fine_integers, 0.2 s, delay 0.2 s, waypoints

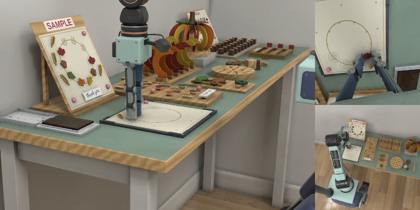R 487 147 29, 0 0 -100, -17 99 0, 25. Base. Camera -104 1221 401, 42 -86 -28, -90 -45 2
48689,14722,2898,2656,-31288,31,2465,0,0,0

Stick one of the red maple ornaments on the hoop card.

48696,14708,2744,2658,-31282,32,1935,-74,-21,4
